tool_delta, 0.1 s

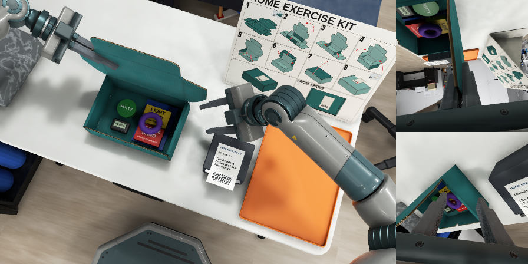R 29 882 282, -56 81 17, 26 36 -89, 55. L -221 842 421, 82 50 -28, 33 0 94, 3. Base. Camera 1767, 0 96 27, 100 0 0

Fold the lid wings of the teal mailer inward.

R520490488507488521500 L500500500500500500497 B500500500
